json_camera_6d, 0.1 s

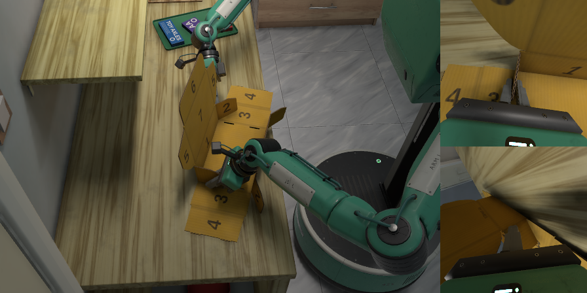R -13 -130 1367, 17 98 -11, 13 9 99, 0. L -22 94 1246, -59 38 71, 27 -74 62, 10. Base. Camera 1048, 0 -63 -78
{"right": {"position": [-0.013, -0.130, 1.367], "rotation": [-0.977, 0.182, 0.114, 0.131, 0.088, 0.987], "gripper": 0.000}, "left": {"position": [-0.022, 0.094, 1.246], "rotation": [-0.760, -0.555, -0.337, 0.268, -0.741, 0.616], "gripper": 0.010}, "base": [0.000, 0.000, 0.000]}

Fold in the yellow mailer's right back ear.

{"right": {"position": [-0.006, -0.122, 1.366], "rotation": [-0.974, 0.190, 0.126, 0.137, 0.045, 0.989], "gripper": 0.000}, "left": {"position": [-0.020, 0.103, 1.264], "rotation": [-0.775, -0.545, -0.321, 0.275, -0.748, 0.604], "gripper": 0.012}, "base": [0.000, 0.000, 0.000]}
